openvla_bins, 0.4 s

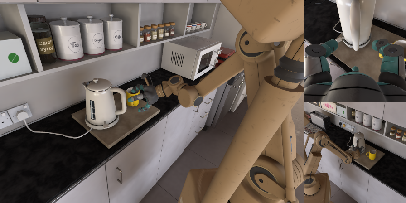R -84 -12 845, -92 29 27, 26 -5 96, 94, tips 0 -53 120, 45 26 119, -59 34 120. Camera 651, 8 -82 -56

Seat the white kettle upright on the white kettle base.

139 119 121 128 128 128 176 128 128 128 128 128 128 130 127 128
